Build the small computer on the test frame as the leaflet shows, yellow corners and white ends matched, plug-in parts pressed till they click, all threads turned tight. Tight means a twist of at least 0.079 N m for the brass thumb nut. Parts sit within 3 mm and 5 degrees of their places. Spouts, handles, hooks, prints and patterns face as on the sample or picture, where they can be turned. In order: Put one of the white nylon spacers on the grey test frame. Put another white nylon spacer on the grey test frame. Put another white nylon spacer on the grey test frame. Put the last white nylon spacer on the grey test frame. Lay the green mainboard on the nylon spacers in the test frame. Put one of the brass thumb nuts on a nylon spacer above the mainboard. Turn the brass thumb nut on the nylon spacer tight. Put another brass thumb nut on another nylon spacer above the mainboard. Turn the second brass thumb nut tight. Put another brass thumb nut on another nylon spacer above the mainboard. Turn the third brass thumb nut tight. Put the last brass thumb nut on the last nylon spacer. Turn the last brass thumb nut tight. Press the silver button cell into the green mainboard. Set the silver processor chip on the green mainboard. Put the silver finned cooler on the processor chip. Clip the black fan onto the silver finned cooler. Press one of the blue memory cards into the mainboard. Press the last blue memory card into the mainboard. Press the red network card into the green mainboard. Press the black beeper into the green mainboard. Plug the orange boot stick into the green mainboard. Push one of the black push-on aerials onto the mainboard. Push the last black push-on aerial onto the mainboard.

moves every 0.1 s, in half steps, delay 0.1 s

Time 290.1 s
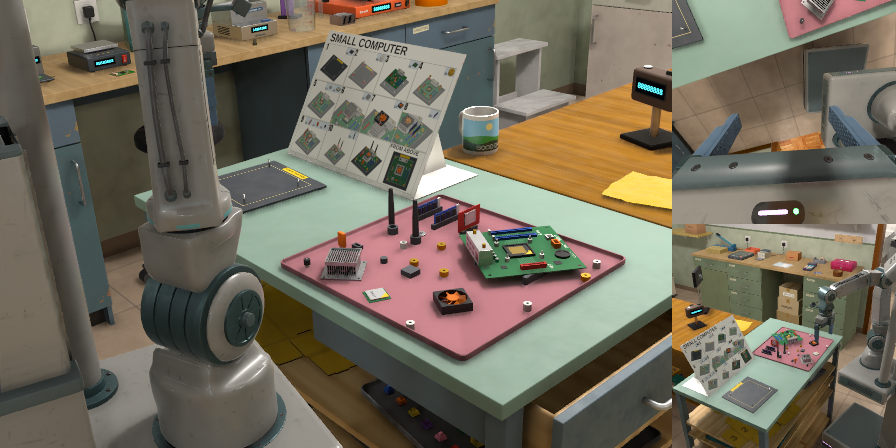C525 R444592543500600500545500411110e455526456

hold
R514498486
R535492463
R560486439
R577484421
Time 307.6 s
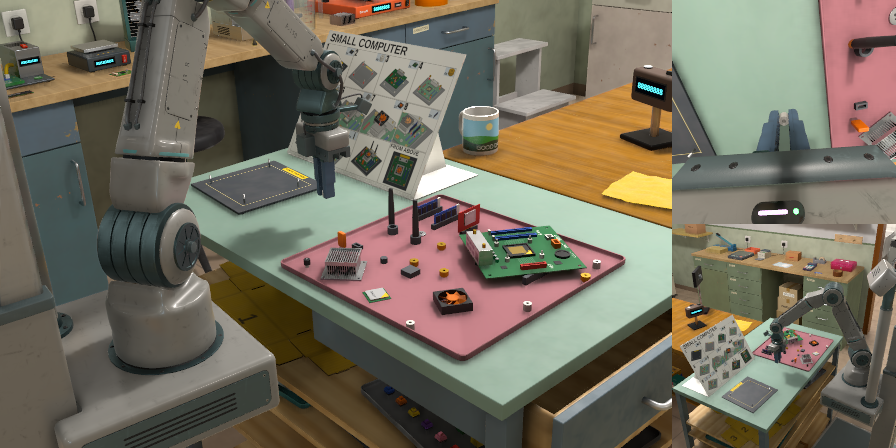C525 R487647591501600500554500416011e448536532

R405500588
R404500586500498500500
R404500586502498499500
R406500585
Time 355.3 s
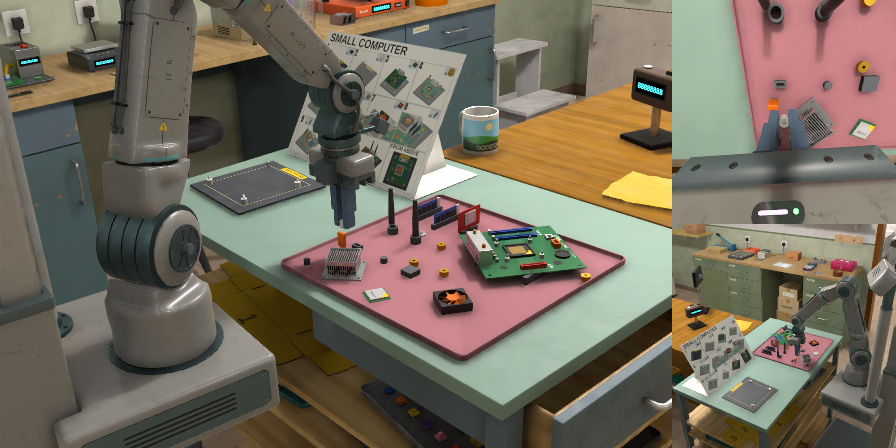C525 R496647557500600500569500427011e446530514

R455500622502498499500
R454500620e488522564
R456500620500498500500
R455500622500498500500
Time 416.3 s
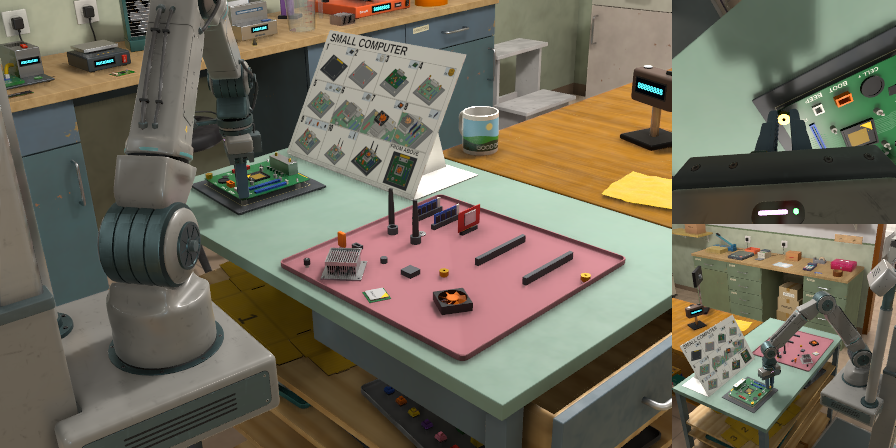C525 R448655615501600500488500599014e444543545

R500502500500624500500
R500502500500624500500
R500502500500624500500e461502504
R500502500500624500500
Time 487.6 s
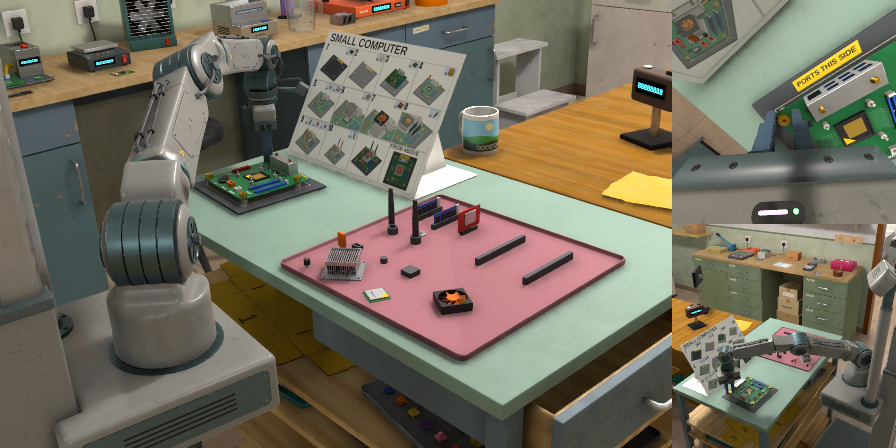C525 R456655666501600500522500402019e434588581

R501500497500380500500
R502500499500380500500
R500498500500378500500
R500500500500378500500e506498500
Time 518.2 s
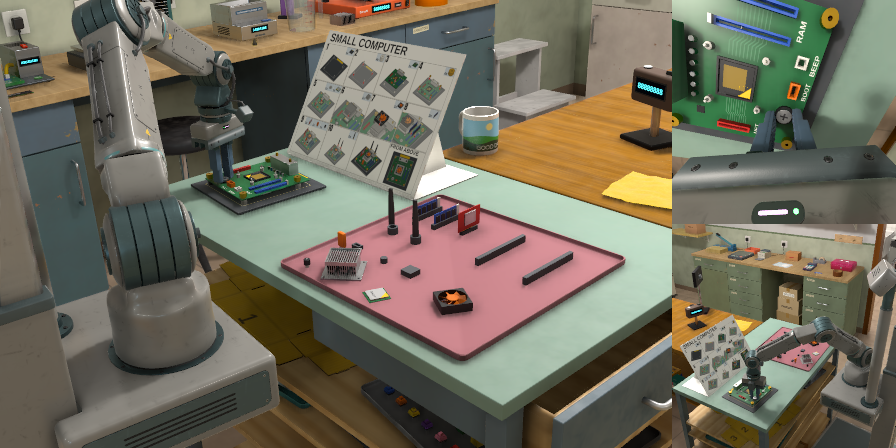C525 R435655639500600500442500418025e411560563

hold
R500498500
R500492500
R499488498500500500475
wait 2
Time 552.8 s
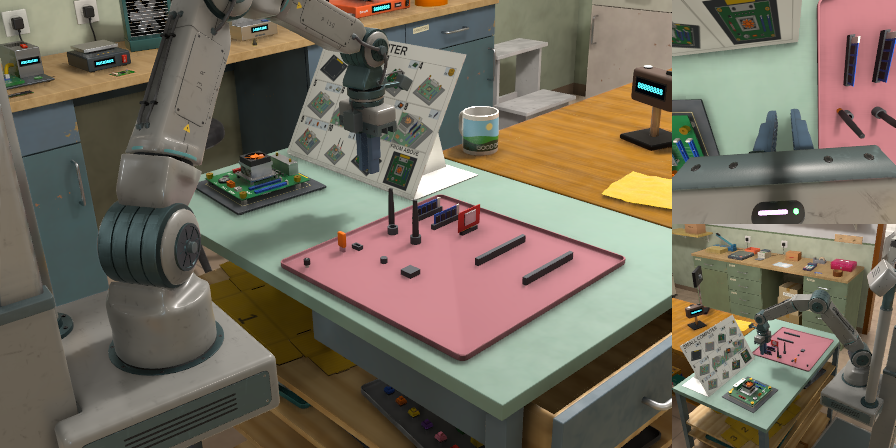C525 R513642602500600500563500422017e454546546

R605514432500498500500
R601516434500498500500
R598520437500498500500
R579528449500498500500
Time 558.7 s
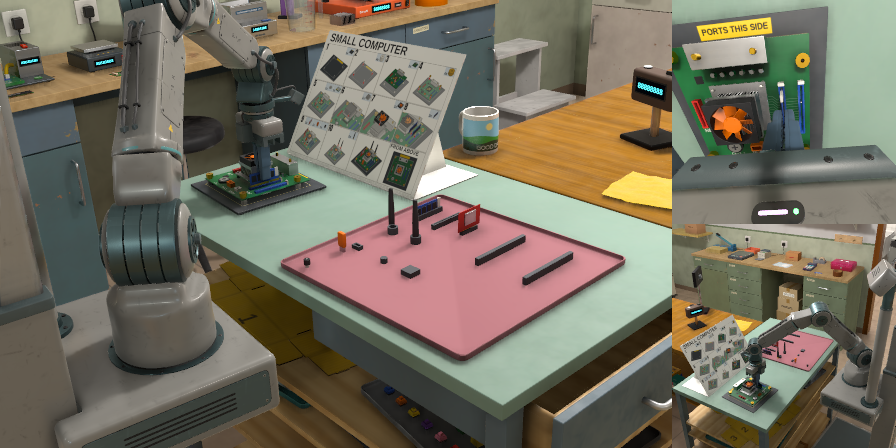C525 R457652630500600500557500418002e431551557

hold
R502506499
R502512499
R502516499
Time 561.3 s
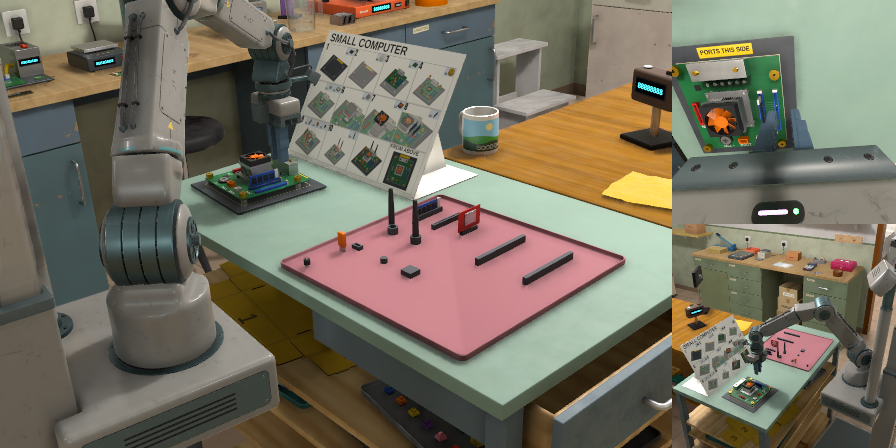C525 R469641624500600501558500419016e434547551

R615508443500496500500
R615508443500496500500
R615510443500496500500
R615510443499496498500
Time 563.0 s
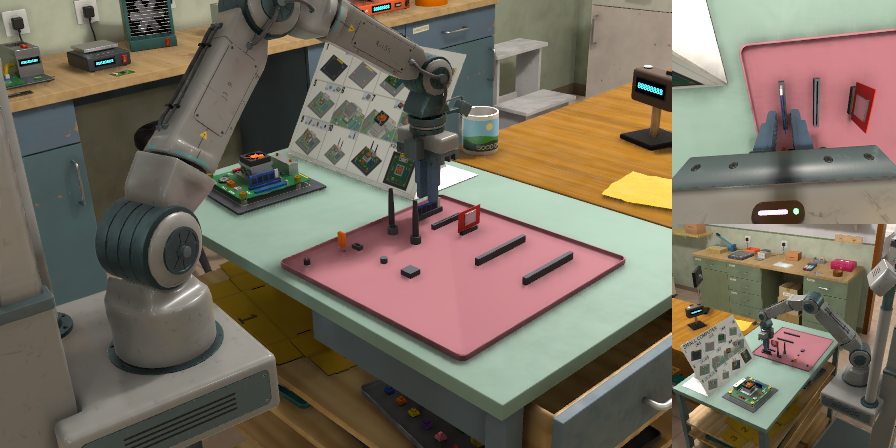C525 R536652590500600500565500424016e470554547

R498526501
R500530500
R500524500
R500514500
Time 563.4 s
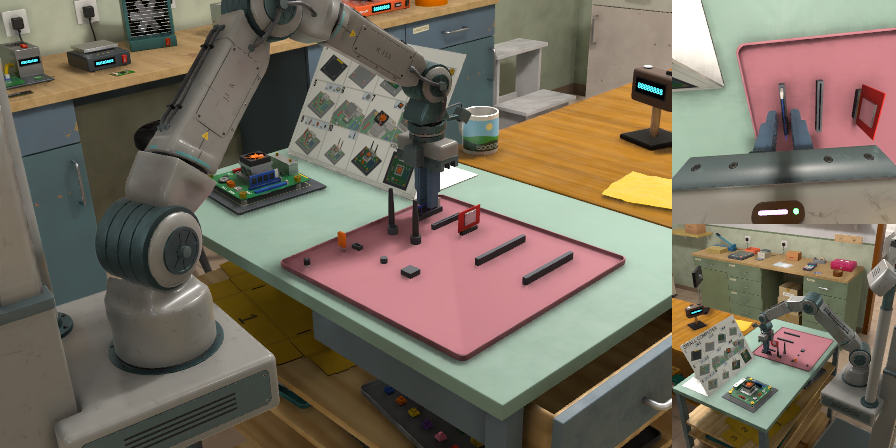C525 R536656590500600500565500424016e471555548

R500508500
hold
hold
R500498500500500500484
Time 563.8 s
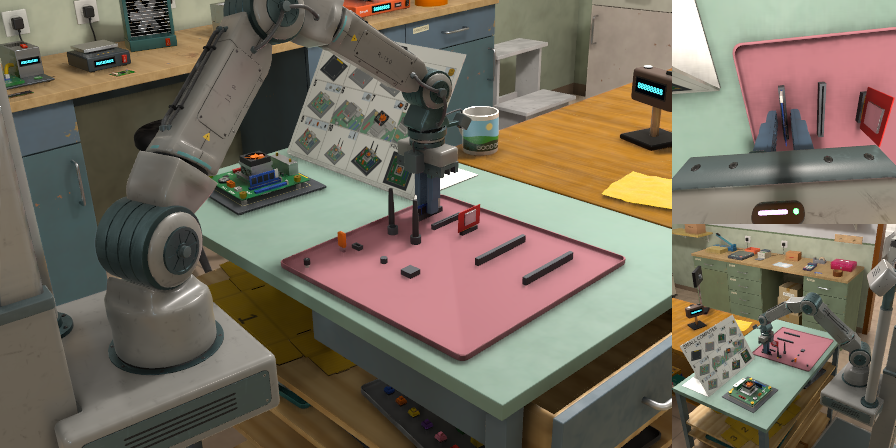C525 R536658590500600500565500424016e472556549

hold
R500500500
hold
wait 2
R498472501
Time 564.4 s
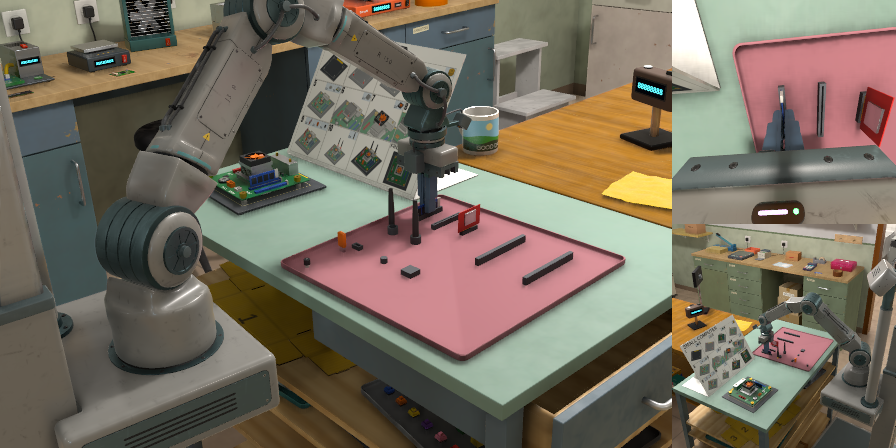C525 R536658590500600500565500424002e472556549

R494444502
R476432509
R452446520500502500500
R424466536
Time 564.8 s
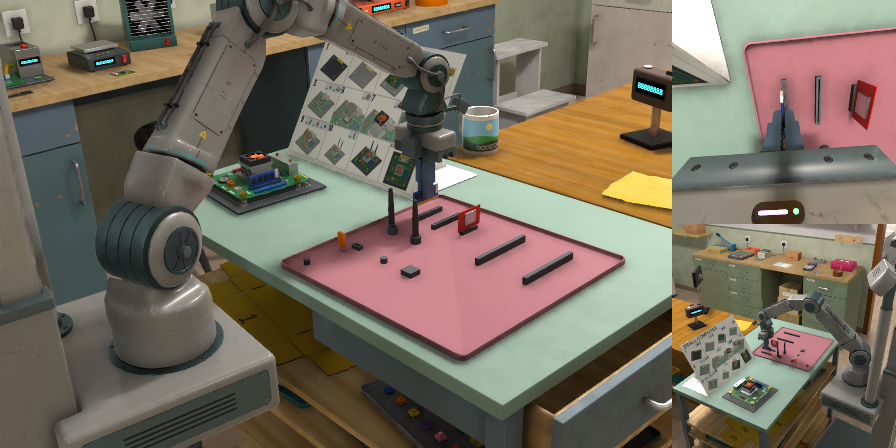C525 R534649591500600501565500424002e469552546

R403482543500504500500
R392494548500504500500
R388498549500504500500
R387498552498504501500
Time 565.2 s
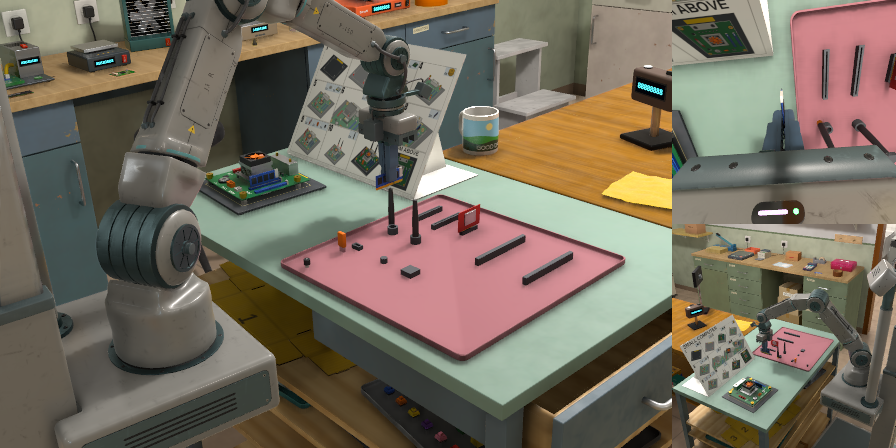C525 R516644599501600501563500422002e458547546

R387500552499504503500e442494511
R389500551501504502500
R388500549500506500500
R388500549500506500500
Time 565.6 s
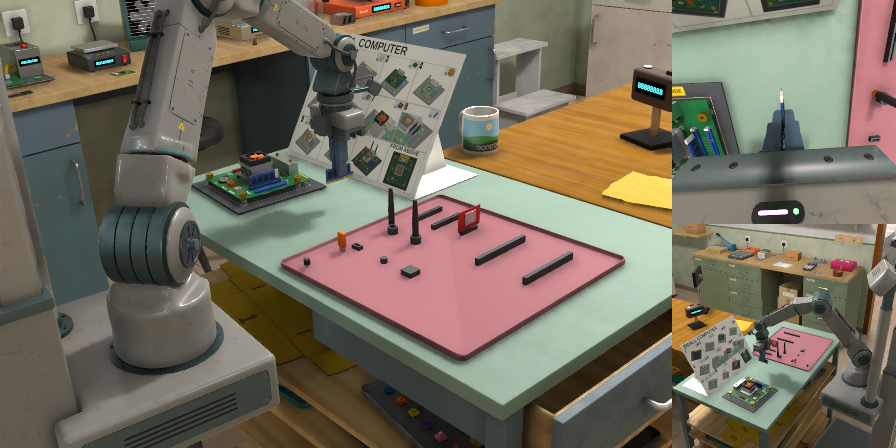C525 R493644610500600500561500420002e446545548

R388502549
R396506546501502502500
R407512542501502502500
R432526530500502500500
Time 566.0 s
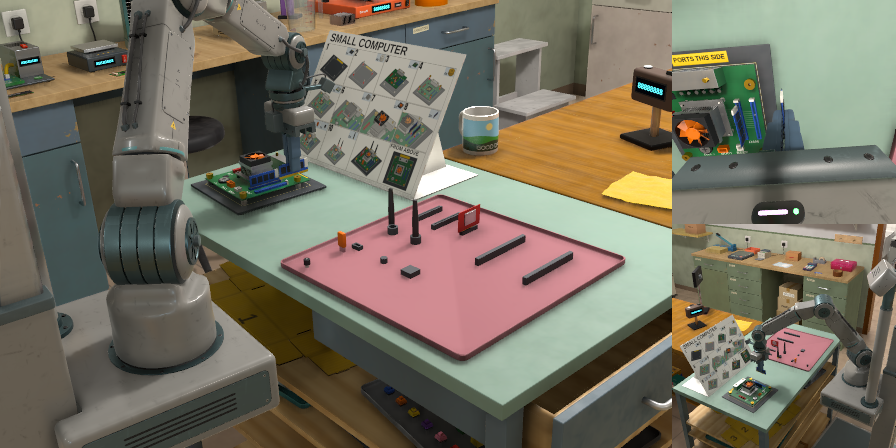C525 R471645620500600500558500419002e436546550

R458534520
R482526509
hold
hold
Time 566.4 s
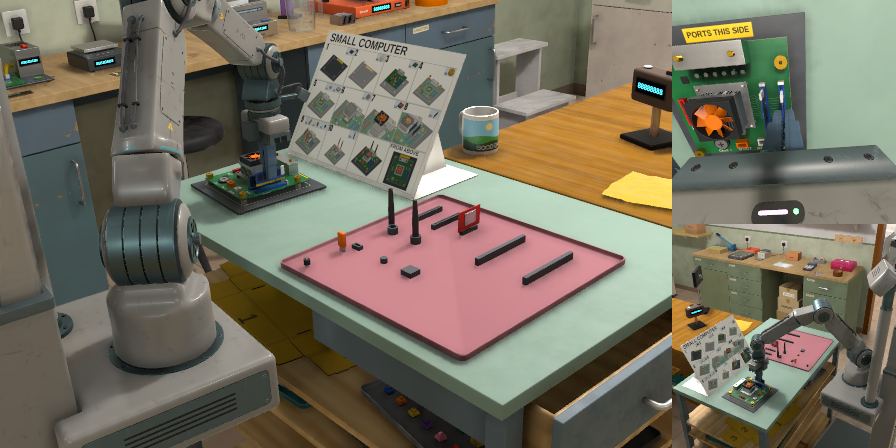C525 R460650625500600500557500418002e432548554

hold
hold
R502502499
R502506499
R500510500500502500500
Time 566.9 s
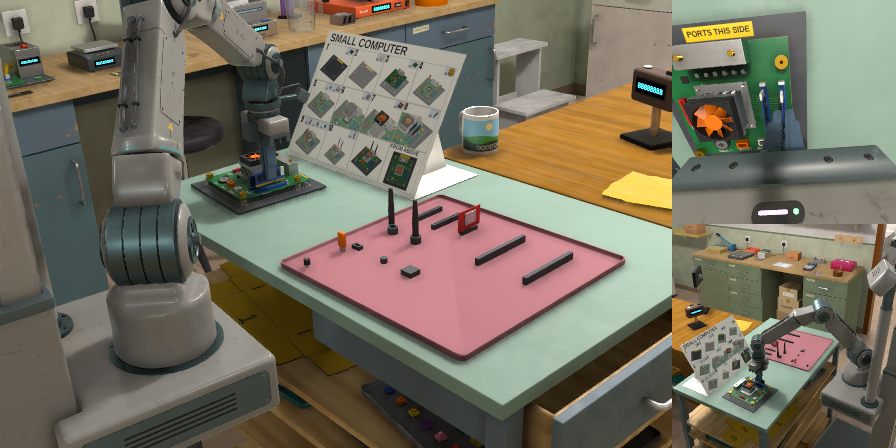C525 R461650625500600500557500418002e433548554

R499512498
R499512498
R500510500
hold
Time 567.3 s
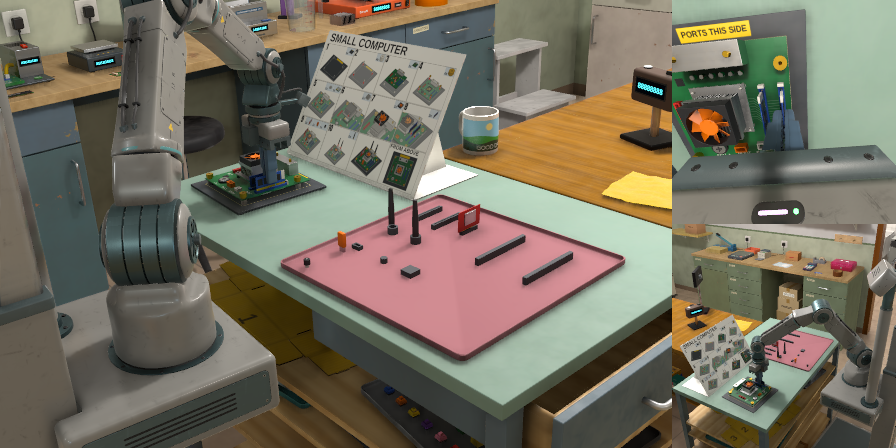C525 R461653625500600500557500418002e433549554

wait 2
R500508500
R500512500
R500518500
R502522499
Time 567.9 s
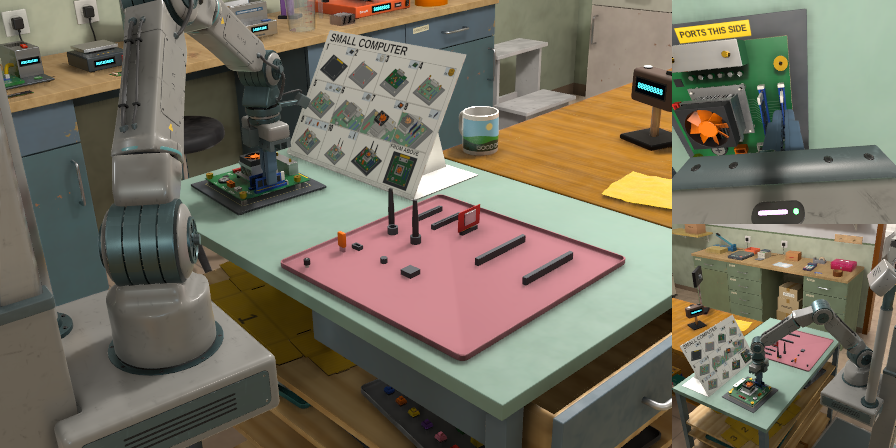C525 R460653625500600500557500418002e433550555

R502528499
R502532499
hold
R502530499
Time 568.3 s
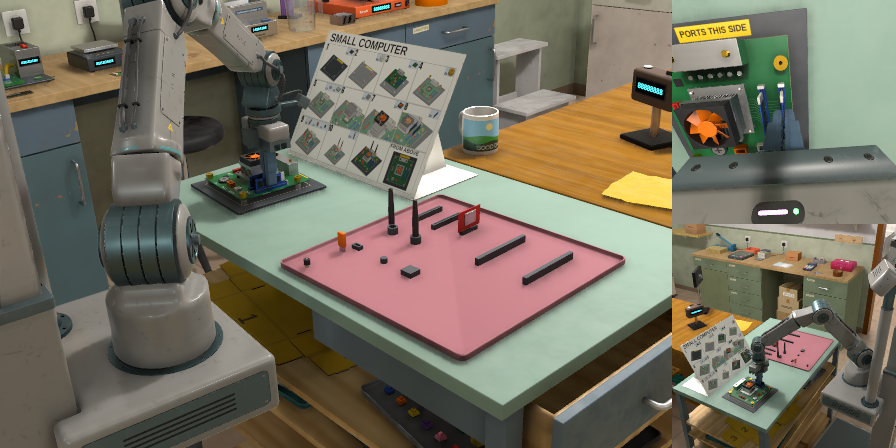C525 R460653625500600501557501418002e433550555

R502518499
R502504499
R502500499
hold
hold
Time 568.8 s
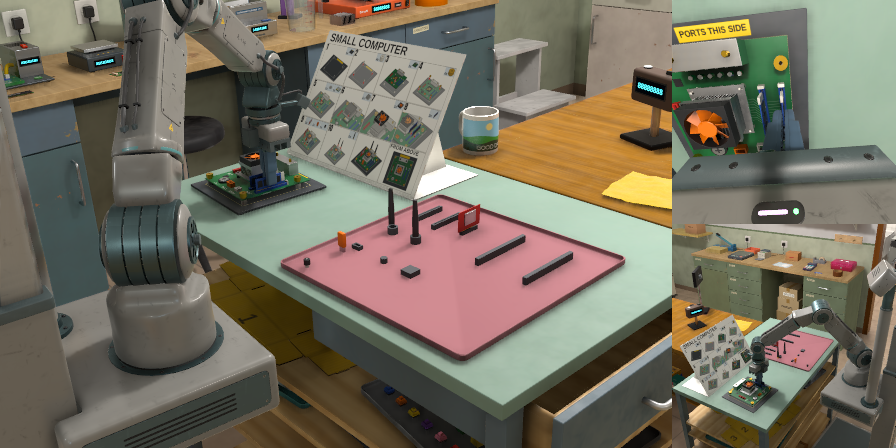C525 R460653625500600500557500418002e433549555

R502500499500500500510
hold
hold
hold
R498494501
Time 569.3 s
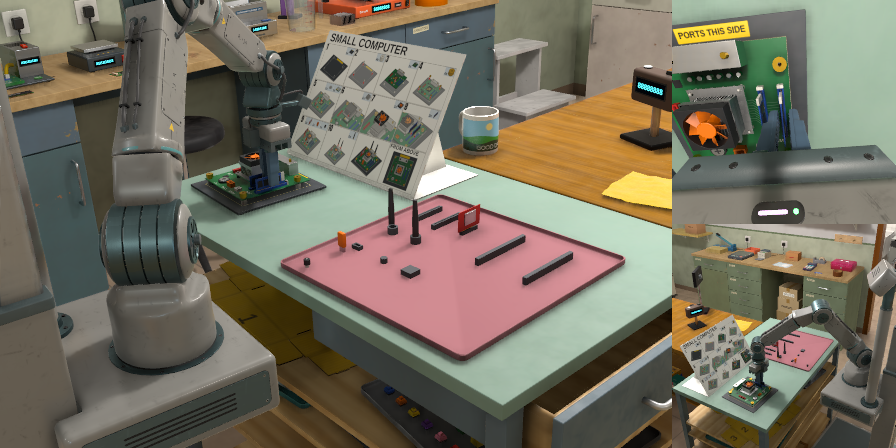C525 R461653625500600500557500418012e433549555

R500468500
R505442496
R528436483500498500500
R553448469500498500505
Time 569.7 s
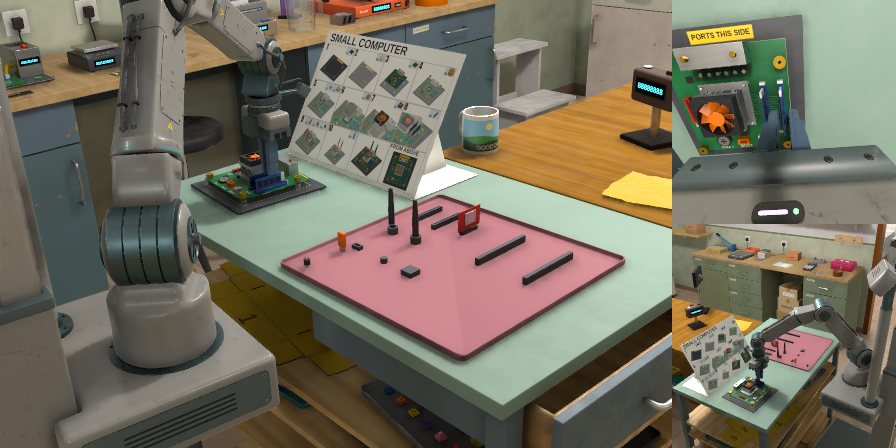C525 R461646624500600500557500418012e433547552

R583468453500498500500e525480471
R603486439500498500500e533484475
R614498435500498500500
R616502434500496500500
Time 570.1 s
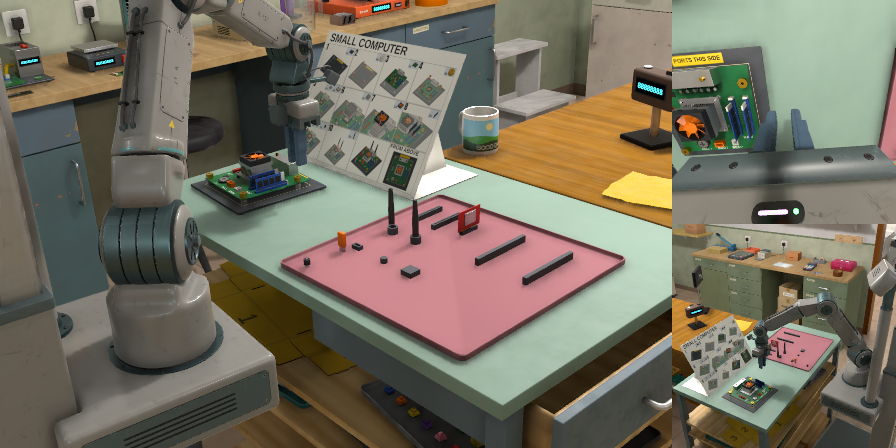C525 R479640614500600501558500419017e438543546

R616502432
R616502432499496498500
R616502432499496498500
R614504435500496500500
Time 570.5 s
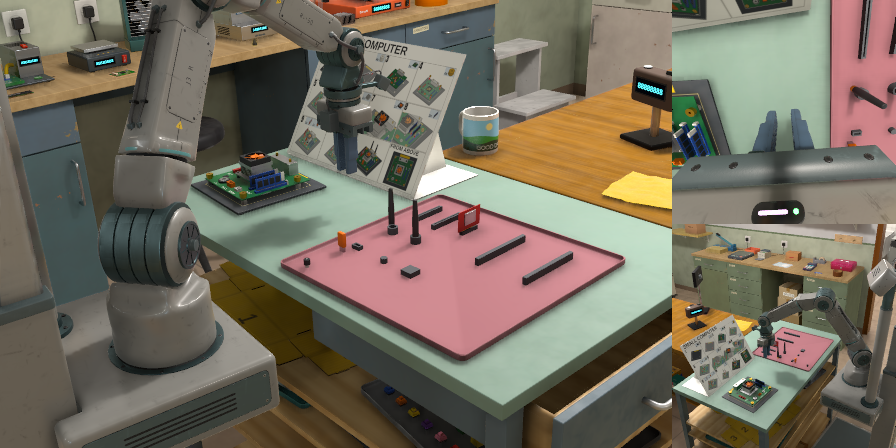C525 R503640600500600500560500420017e448542542

R616502434500496500500
R616502434500496500500
R616504432499496498500e557520498
R614504433499496498500e559524499
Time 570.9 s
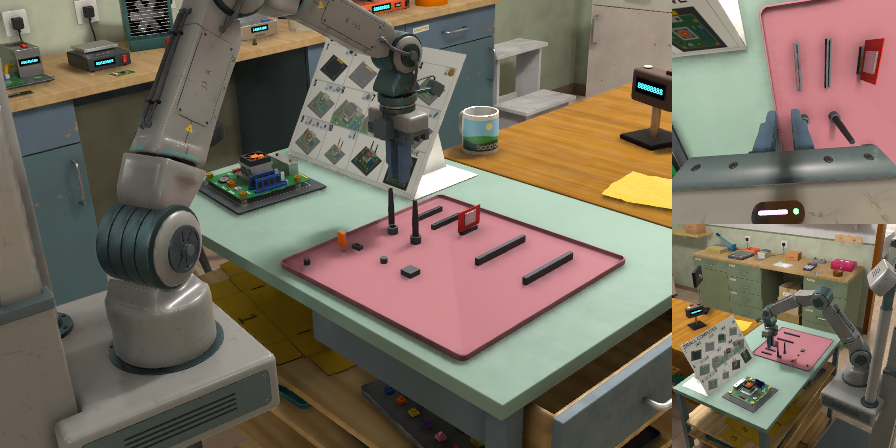C525 R526641586500600501563501422017e460544540

R611506436e563528497
R604512441500498500500
R579526455
R551534470
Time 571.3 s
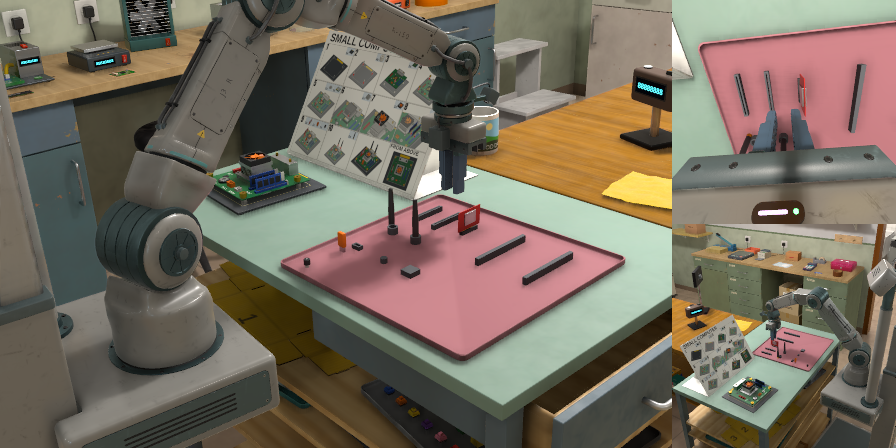C525 R548643574500600500564500423017e473550539

R523526487
R509510495
R500500500
hold
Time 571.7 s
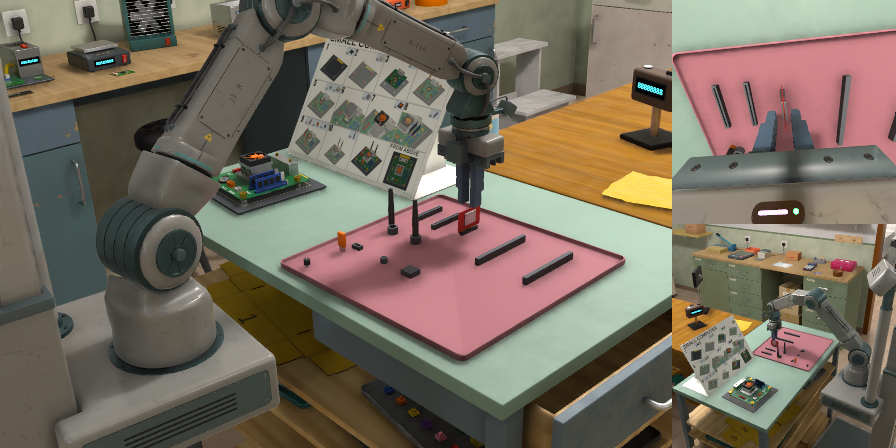C525 R553647571500600500564500423017e478553540

hold
hold
R500510500
R498522501500498500500
R498532501
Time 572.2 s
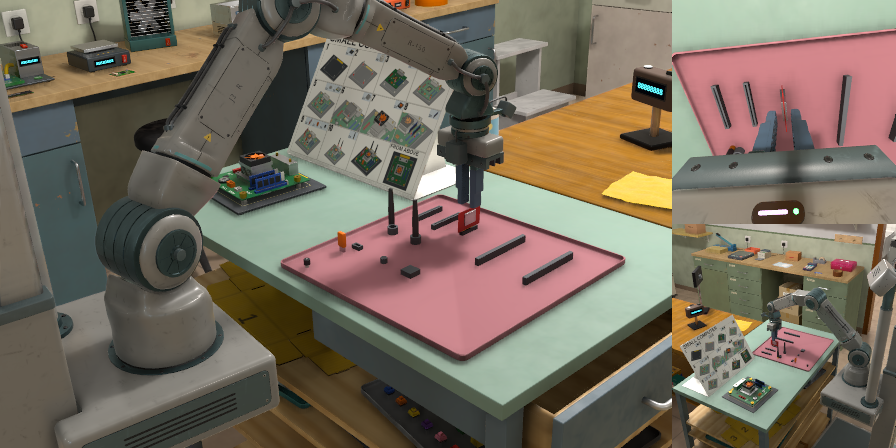C525 R553648571500600500564500424017e478553540

R498532501
R500528500
R500522500
R500514500
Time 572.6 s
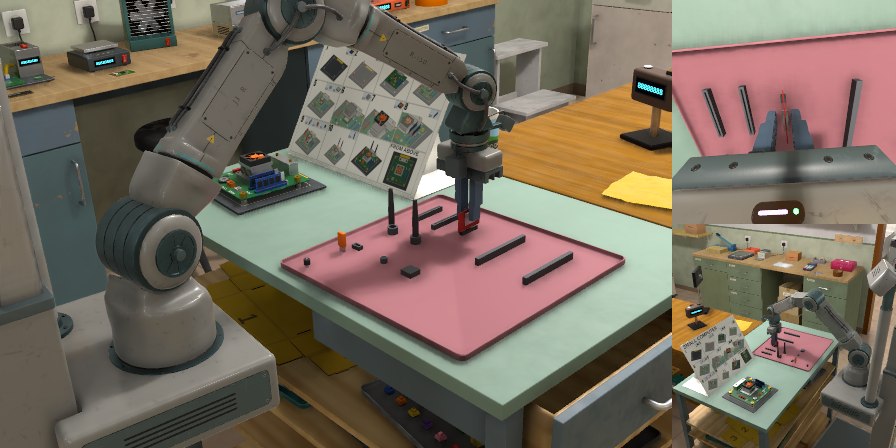C525 R552654571500600500565500424017e480555541

R500508500
hold
hold
R500500500500500500483
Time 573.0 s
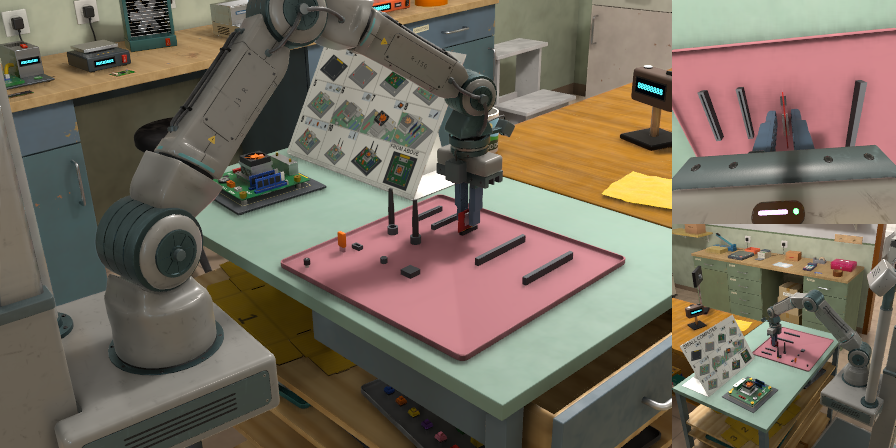C525 R552656571500600500565500424017e481556541

hold
hold
hold
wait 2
R500470500
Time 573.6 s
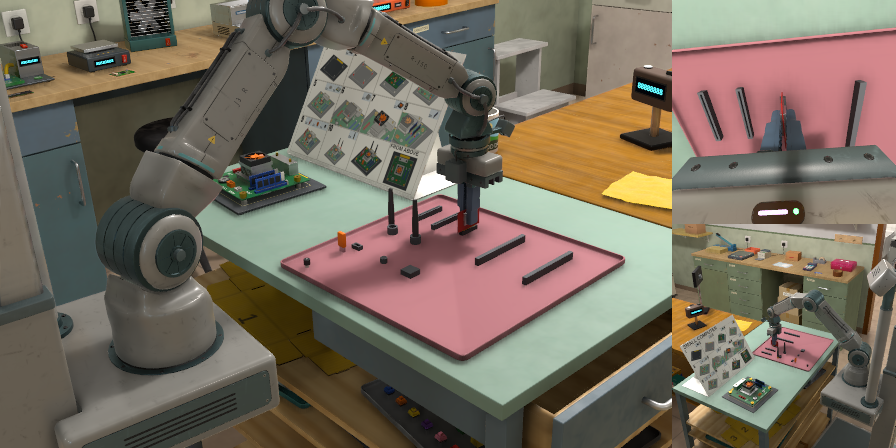C525 R552656571500600500565500424005e481556541

R495440504
R475428518
R451442534500502500500
R424462554
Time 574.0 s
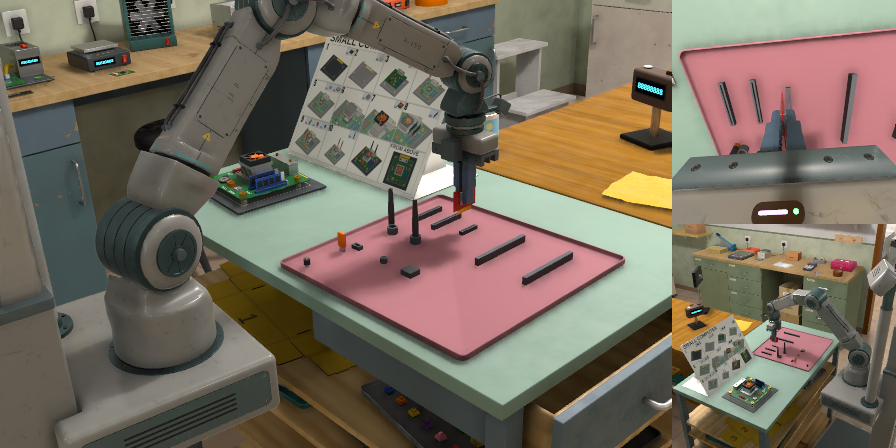C525 R549645573501600500565500424005e477552539

R409476569
R397488578498502501500e438482522
R395492578e438488522
R394492577500502500500e441490520
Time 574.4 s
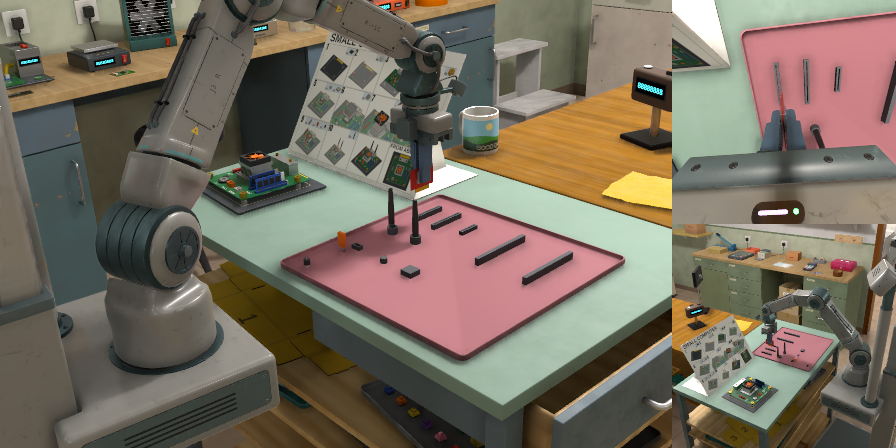C525 R530641588501600500564499423005e465547542

R396492576501504502500
R395492578
R395494578500502500500
R397494578500502500500
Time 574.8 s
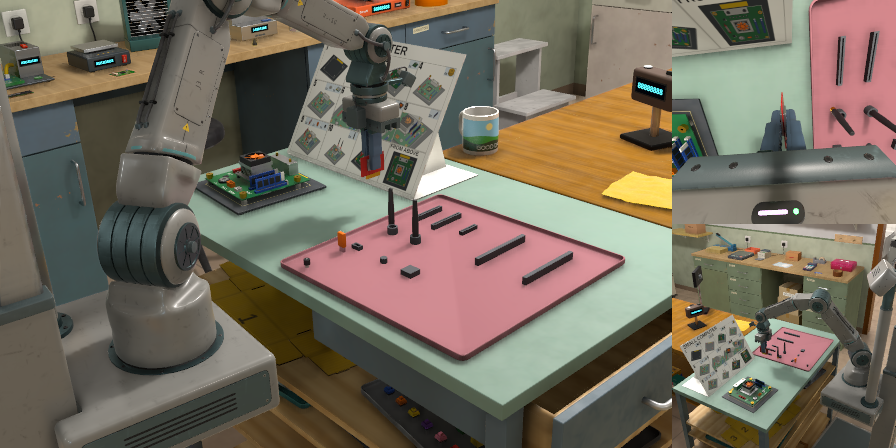C525 R509639604500600500562500422005e454546546

R396492576500504500500
R397492578
R394494577502502499500
R394494577503504501500
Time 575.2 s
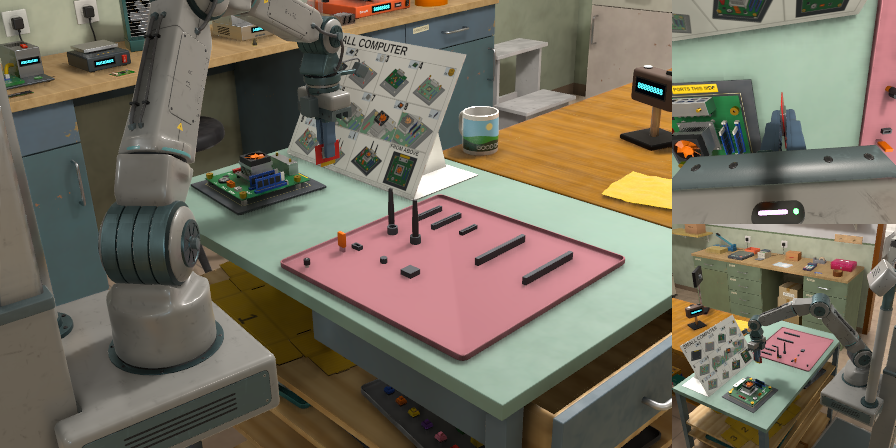C525 R488638620501600500560499420005e445547550

R394494577
R397492578500502500500e455530539
R397494578500502500500e454536541
R397496578500502500500
